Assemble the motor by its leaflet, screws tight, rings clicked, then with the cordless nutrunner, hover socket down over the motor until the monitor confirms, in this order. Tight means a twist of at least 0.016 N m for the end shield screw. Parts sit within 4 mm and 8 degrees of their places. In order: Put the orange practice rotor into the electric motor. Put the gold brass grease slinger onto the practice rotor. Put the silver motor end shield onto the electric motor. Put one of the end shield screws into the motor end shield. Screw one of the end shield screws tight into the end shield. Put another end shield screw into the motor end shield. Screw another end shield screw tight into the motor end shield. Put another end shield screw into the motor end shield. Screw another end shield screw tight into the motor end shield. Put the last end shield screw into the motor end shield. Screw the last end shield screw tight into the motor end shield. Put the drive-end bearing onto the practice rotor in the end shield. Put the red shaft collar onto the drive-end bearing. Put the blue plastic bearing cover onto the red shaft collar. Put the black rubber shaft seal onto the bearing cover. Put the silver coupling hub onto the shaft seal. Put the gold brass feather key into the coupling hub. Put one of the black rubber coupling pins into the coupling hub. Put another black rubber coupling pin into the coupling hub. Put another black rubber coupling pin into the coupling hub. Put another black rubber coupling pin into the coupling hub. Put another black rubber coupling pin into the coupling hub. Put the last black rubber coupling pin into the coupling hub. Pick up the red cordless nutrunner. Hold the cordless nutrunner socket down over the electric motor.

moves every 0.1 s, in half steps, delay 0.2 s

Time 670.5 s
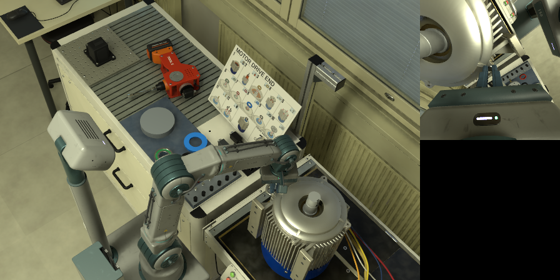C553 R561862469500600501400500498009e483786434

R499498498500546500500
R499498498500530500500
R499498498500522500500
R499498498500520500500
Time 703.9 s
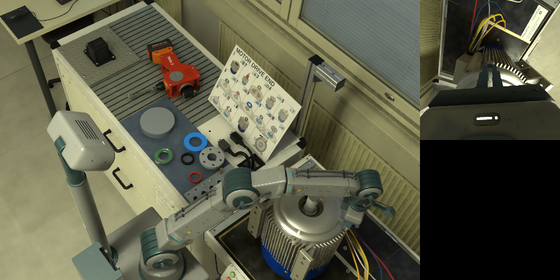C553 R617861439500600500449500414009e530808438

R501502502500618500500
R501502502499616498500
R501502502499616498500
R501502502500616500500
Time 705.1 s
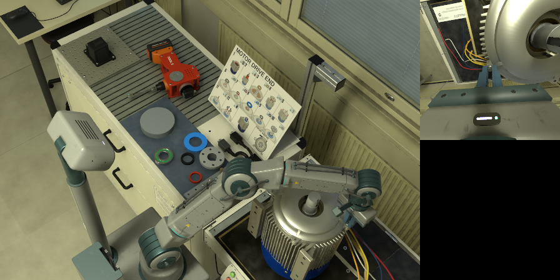C553 R617861439500600500443500582009e530810448

R501502502500406500507
R500502500500384500500
R499500498501382502500
R499500498499382502500
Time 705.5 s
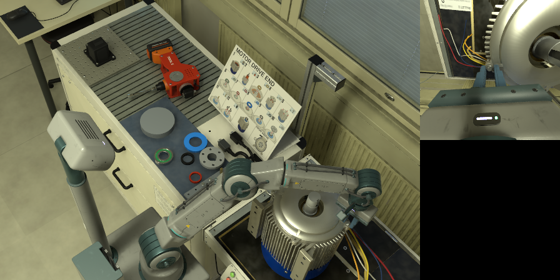C553 R617861440500600500420500561016e530810446

R499500498500384500500
R500500500500384500500
R498498501500384500500
R500500500501384502500
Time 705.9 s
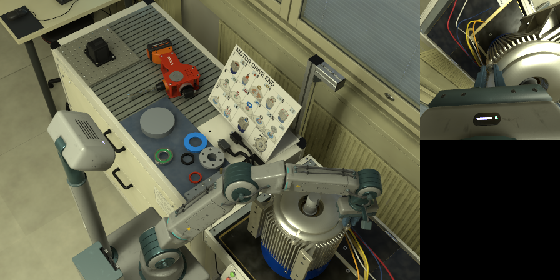C553 R617862439500600500402500481016e530809442

R500500500501384502500
R500500500500382500500
R500500500500382500500
R500500500500384500500
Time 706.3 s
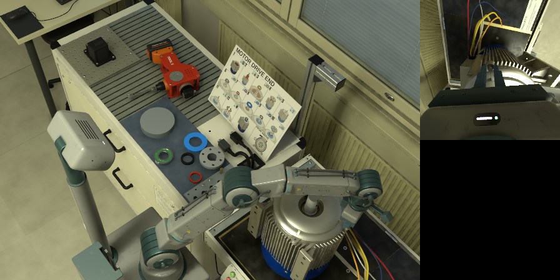C553 R617861439500600500448500415016e530808438

R500500500501384502500
R500500500501384502500
R499500498500384500500
R499500498500384500500
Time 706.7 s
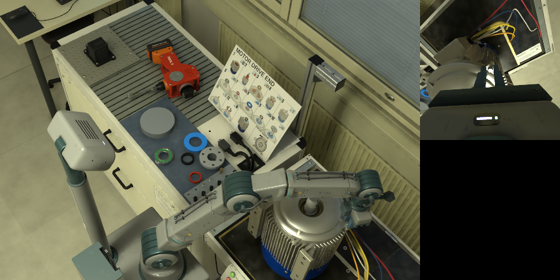C553 R617861439500600501529501404016e530807434

R500500500500384500500
R500500500500384500500
R500500500500384500500
R500500500500384500500
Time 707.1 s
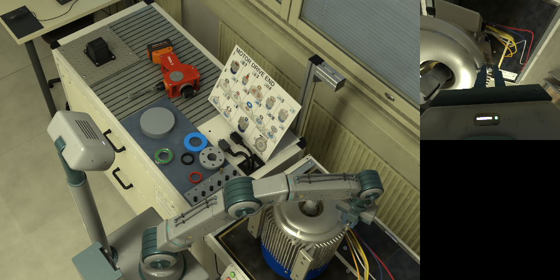C553 R617861439500600500590501457016e531808431

R500500500500384500500
R500500500500382500500
R500500500500398500484
R500500500500476500500
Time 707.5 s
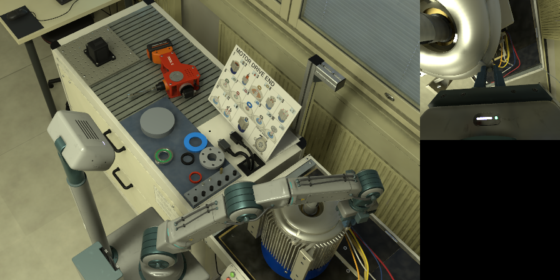C553 R617861439500600500592500538016e531808427

R501500502500562500500
R501500502500608500500
R501500502500616500500
R501500502499616498500
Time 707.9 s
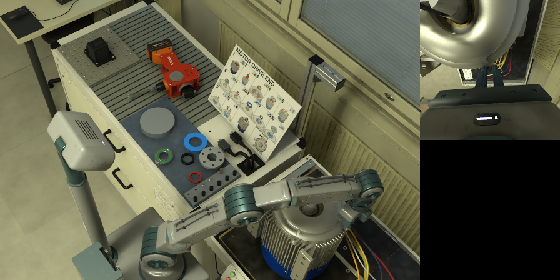C553 R617861439500600500582500557012e531808426

R501500502499616498500
R501500502500618500500
R501500502500618500500
R501500502499616498500
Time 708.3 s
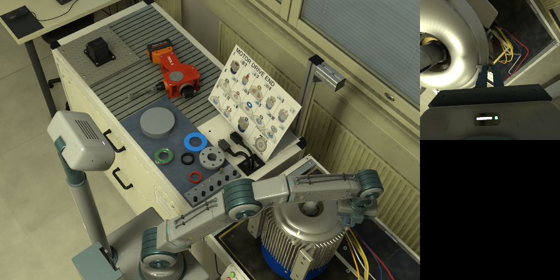C553 R617861439500600500597500477012e530807430

R501500502499616498500
R501500502500616500500
R501500502500616500500
R501500502499616498500
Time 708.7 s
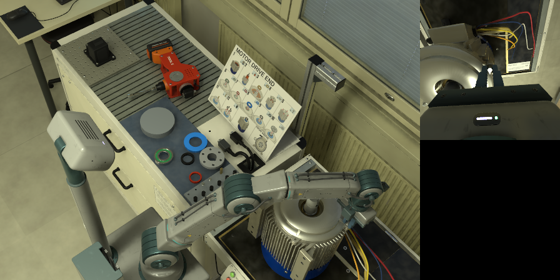C553 R617861439500600500548500412012e530807434

R501500502499616498500
R501500502499618498500
R501500502500618500500
R501500502499616498500
